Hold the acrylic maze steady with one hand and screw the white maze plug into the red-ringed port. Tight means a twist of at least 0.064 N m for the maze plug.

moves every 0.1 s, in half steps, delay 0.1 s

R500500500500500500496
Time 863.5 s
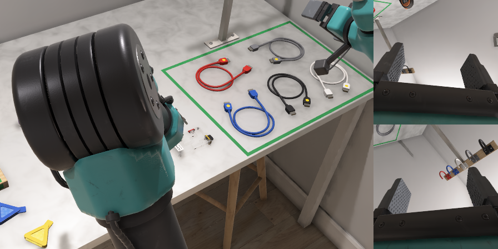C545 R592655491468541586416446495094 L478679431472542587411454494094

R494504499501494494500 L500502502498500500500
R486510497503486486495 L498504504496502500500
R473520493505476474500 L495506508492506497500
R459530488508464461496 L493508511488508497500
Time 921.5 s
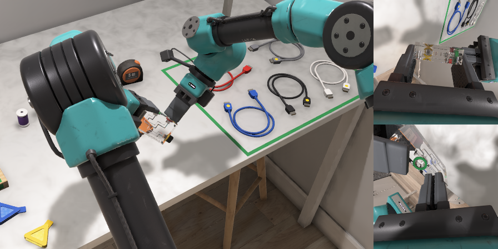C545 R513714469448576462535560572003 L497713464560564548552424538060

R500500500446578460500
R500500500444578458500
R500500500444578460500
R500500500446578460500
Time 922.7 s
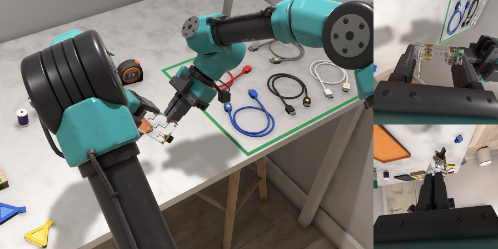C545 R513714469448576461555496417003 L497713464560565547552424539060

hold
hold
R502500500500500500527
hold
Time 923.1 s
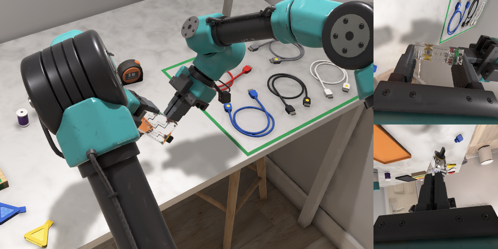C545 R513714469448576461555495416004 L497713464560565547552424539060

hold
hold
hold
hold
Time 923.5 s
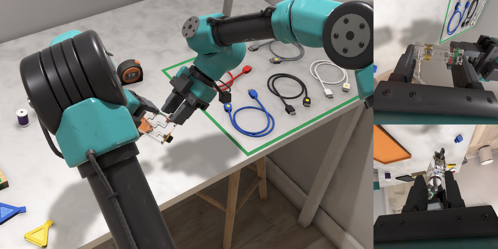C545 R513714469448576461555495416030 L497713464560564548552424538060

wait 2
R504492502
R511484509500502500500
R524474517502504502500
R536468520504506502500 L502500500498498498500
R552464522504510502500 L506502503494494495500
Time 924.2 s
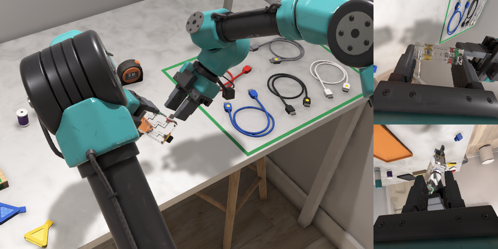C545 R516711471447576463554496416030 L497713464560564548552424538060

R566464523504514502500 L510504505489490491500
R576468522504514502500 L517508508482482484500
R580472521504514500500 L523514510474474479500
R578474520504516500500 L529518513469468475500
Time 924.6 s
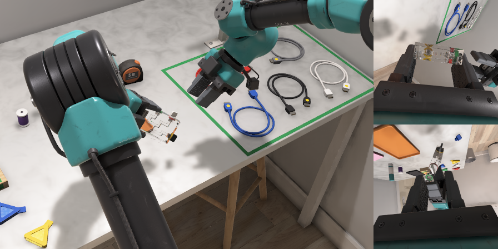C545 R529703475442576470546500411030 L499714465560564547543424549060

R571476518502514500500 L531520515467464470500
R553482512502510500500 L533522516467464470500
R535488508502508500500 L533526516465464470500
R518496504 L533528516463464470500
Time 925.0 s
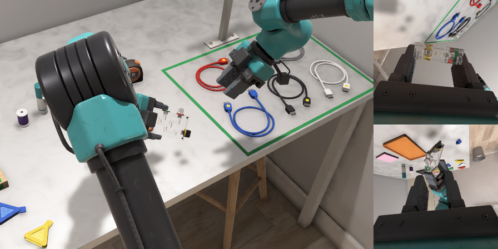C545 R544698479439576478537502407030 L506719468561563547512434574060

L533532514463464470500
L531534513463466472500
L531538513463466472500
L533542516463466472500
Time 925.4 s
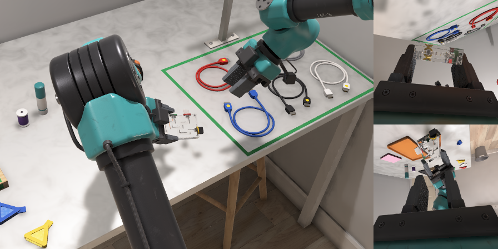C545 R547698479439576479535502406030 L513726471562563546478458588060

L531544515465466472500
L525544513468470477500
L519542510474476481500
L513540505483484486500
